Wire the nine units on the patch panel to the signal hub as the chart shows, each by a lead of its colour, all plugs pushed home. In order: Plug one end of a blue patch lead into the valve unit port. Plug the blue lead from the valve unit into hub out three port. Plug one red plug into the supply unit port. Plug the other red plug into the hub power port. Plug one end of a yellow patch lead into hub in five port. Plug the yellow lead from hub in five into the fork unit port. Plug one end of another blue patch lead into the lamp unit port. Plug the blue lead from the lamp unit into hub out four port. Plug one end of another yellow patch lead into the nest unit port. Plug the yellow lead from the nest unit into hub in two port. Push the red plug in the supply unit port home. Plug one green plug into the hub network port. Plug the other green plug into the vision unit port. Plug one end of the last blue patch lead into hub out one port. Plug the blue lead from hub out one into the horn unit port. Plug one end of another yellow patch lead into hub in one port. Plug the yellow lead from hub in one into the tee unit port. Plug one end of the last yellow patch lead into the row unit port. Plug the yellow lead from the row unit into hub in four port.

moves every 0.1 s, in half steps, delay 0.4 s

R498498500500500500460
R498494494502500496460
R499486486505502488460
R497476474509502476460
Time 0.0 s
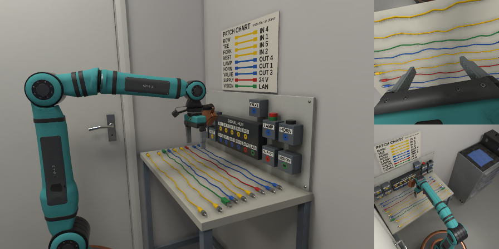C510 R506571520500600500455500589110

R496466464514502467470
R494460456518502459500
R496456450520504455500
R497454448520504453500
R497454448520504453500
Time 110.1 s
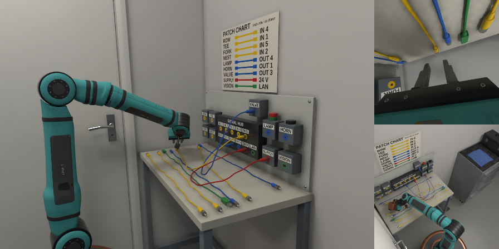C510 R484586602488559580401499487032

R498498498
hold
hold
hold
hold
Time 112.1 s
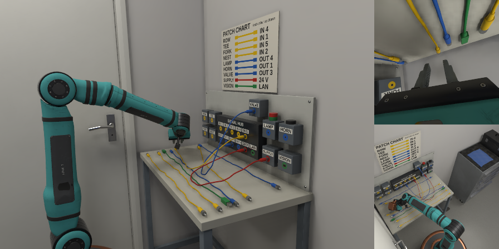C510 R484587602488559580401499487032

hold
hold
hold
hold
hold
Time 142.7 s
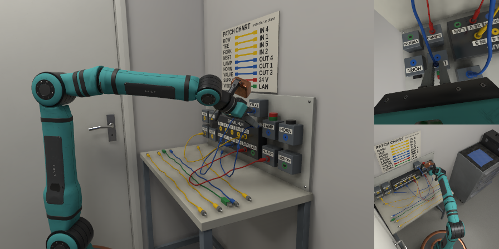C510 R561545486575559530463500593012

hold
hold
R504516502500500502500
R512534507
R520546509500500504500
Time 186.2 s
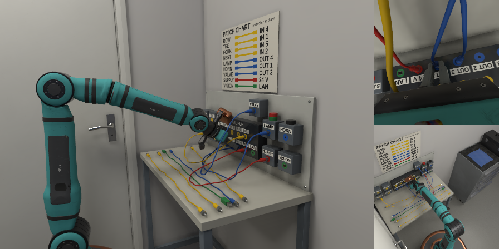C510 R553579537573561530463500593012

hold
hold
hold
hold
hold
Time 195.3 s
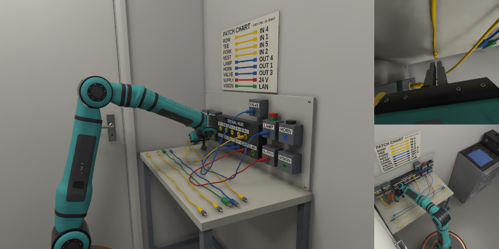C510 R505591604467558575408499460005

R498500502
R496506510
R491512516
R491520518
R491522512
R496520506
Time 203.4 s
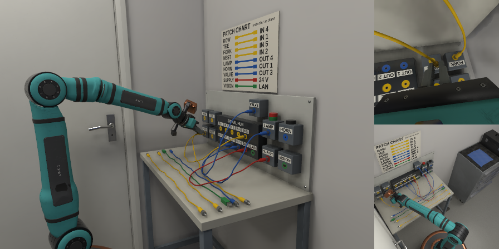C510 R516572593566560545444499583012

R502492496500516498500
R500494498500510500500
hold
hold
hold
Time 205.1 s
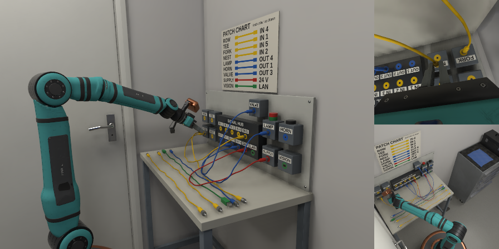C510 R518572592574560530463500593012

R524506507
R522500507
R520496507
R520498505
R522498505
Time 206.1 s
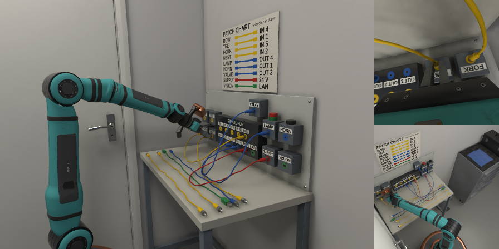C510 R527579596573562529463500593012

hold
hold
hold
hold
hold
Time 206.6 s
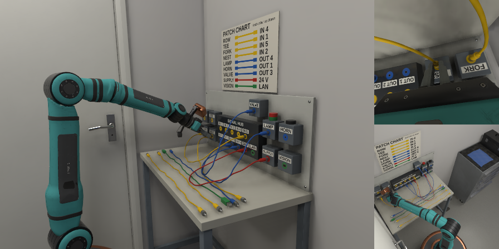C510 R527579596573563529463500593012

R508498500
R504498498
R500498498
R496498496
hold
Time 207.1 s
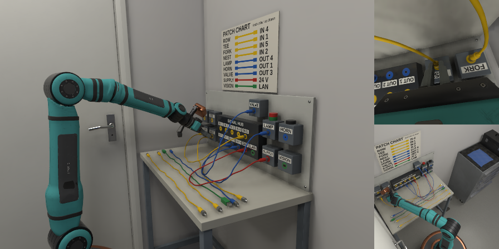C510 R527579596572563529463500593012

R496498496
hold
hold
hold
hold
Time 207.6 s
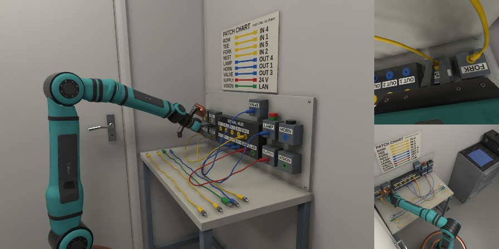C510 R527579596573561529463500593012

hold
hold
hold
hold
hold
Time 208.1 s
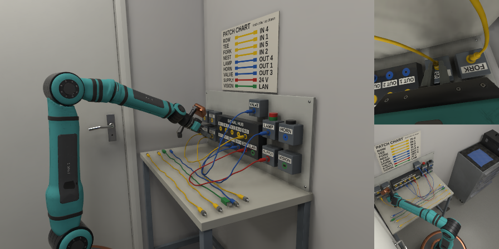C510 R527579596573561529463500593012

hold
hold
hold
hold
hold
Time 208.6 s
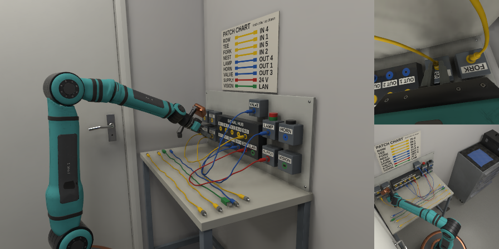C510 R527579596573561529463500593012

hold
hold
hold
hold
hold
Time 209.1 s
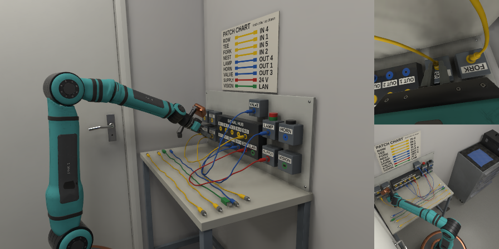C510 R527579596573561529463500593012

hold
hold
hold
hold
hold
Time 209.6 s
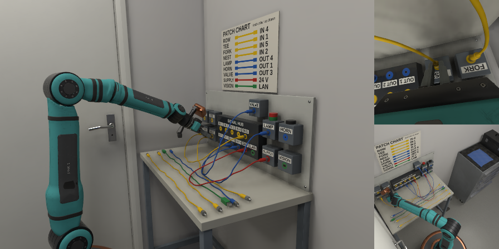C510 R527579596573561529463500593012

hold
hold
hold
hold
hold
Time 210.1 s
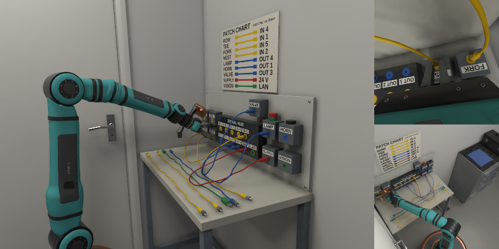C510 R527579596573561529463500593012

hold
hold
hold
hold
hold
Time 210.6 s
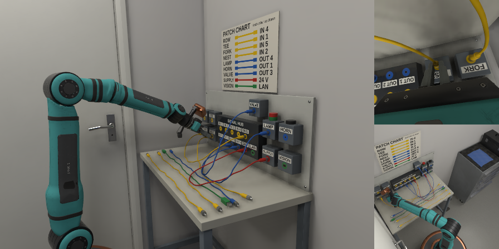C510 R527579596573561529463500593012

hold
hold
hold
hold
hold
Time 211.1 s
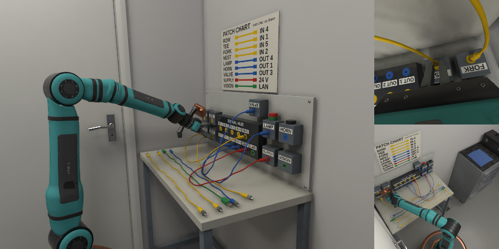C510 R527579596573561529463500593012

hold
hold
hold
hold
hold
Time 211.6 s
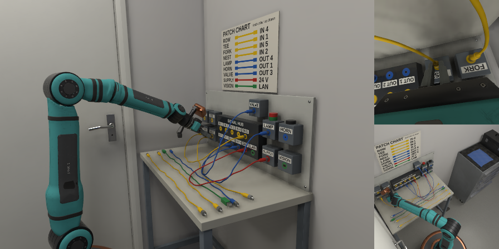C510 R527579596573561529463500593012

hold
hold
hold
hold
hold
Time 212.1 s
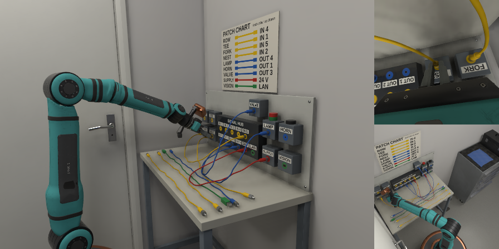C510 R527579596573561529463500593012

hold
hold
hold
hold
hold
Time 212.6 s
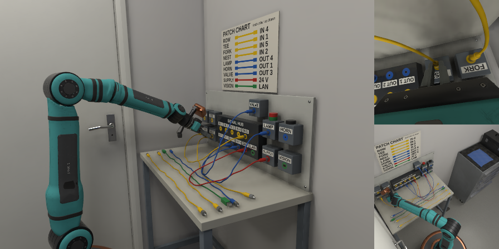C510 R527579596573561529463500593012

hold
hold
hold
hold
hold
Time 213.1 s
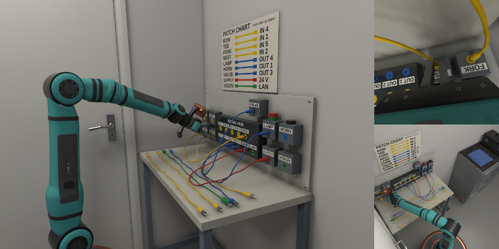C510 R527579596573561529463500593012

hold
hold
hold
hold
hold
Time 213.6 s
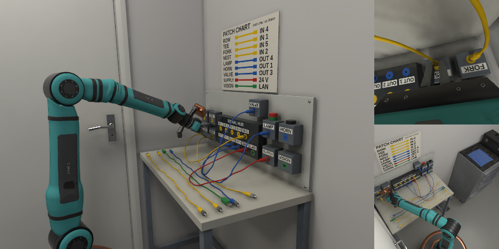C510 R527579596573561529463500593012

hold
hold
hold
hold
hold
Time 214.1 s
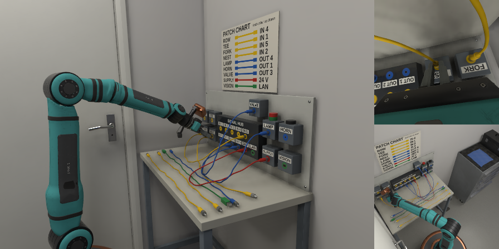C510 R527579596573561529463500593012

hold
hold
hold
hold
hold
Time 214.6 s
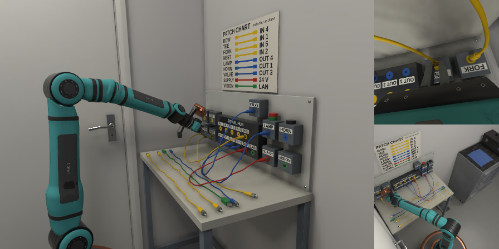C510 R527579596573561529463500593012

hold
hold
hold
hold
hold
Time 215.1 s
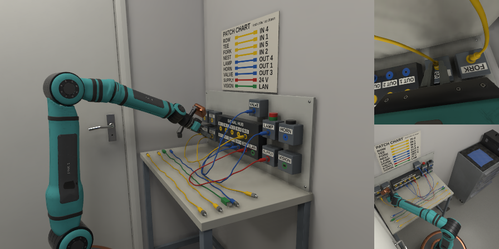C510 R527579596573561529463500593012

hold
hold
hold
hold
hold
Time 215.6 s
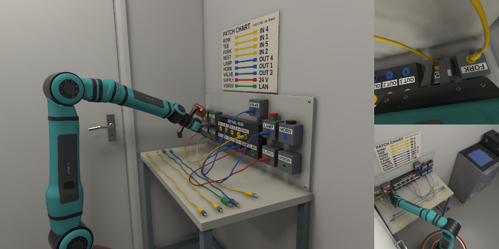C510 R527579596573561529463500593012

hold
hold
hold
hold
hold
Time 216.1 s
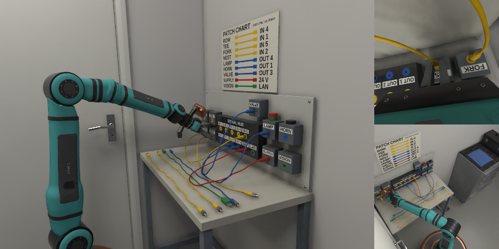C510 R527579596573561529463500593012

hold
hold
hold
hold
hold
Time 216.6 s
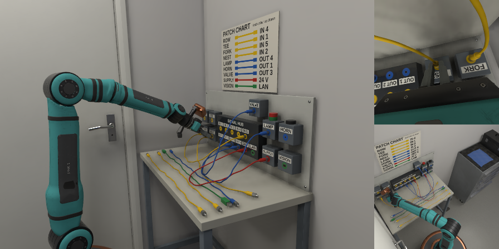C510 R527579596573561529463500593012

hold
hold
hold
hold
hold
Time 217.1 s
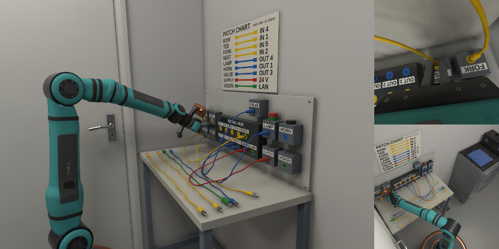C510 R527579596573561529463500593012

hold
hold
hold
hold
hold
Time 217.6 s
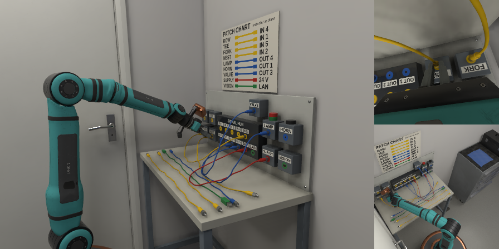C510 R527579596573561529463500593012

hold
hold
hold
hold
hold
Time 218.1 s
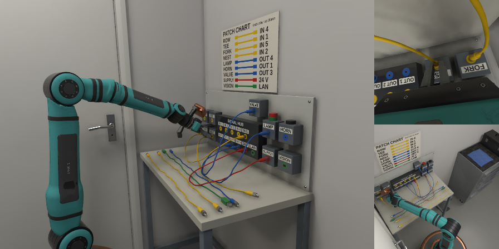C510 R527579596573561529463500593012

hold
hold
hold
hold
hold
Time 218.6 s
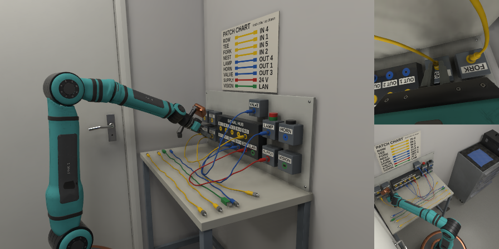C510 R527579596573561529463500593012

hold
hold
hold
hold
hold
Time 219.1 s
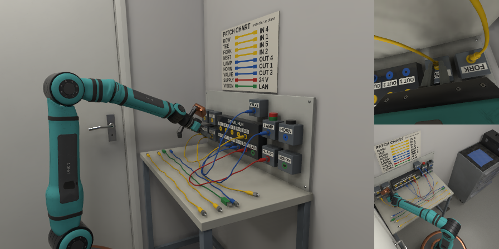C510 R527579596573561529463500593012

hold
hold
hold
hold
hold
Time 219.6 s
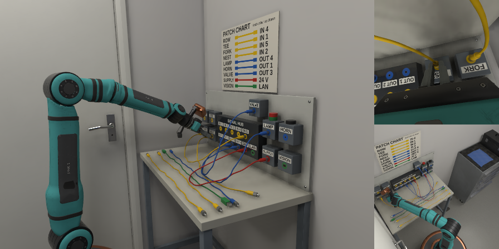C510 R527579596573561529463500593012

hold
hold
hold
hold
hold
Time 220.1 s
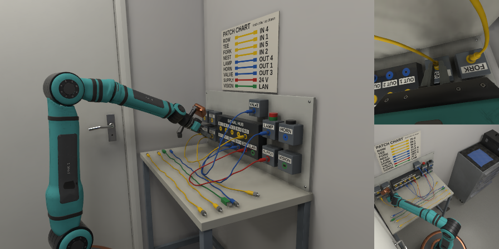C510 R527579596573561529463500593012

hold
hold
hold
hold
hold
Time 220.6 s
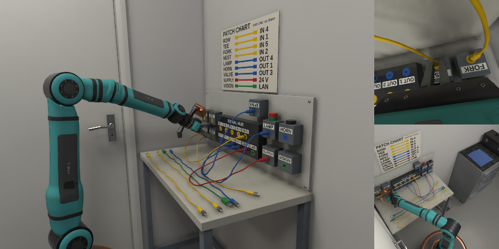C510 R527579596573561529463500593012

hold
hold
hold
hold
hold
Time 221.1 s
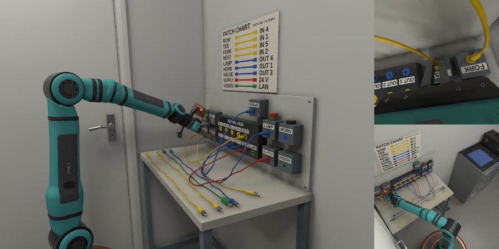C510 R527579596573561529463500593012

hold
hold
hold
hold
hold
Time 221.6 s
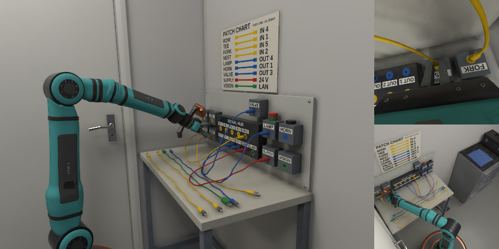C510 R527579596573561529463500593012

hold
hold
R496498496500502500514
R496498496500502500510
hold
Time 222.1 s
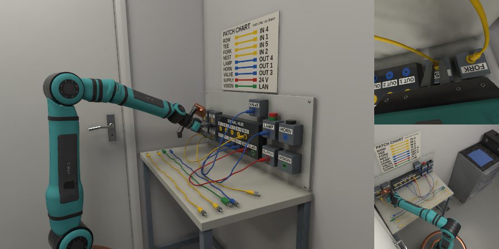C510 R527579596573561529463500593012

R498498498
R496492498
R486472493
R479444487
R477408473500502500500
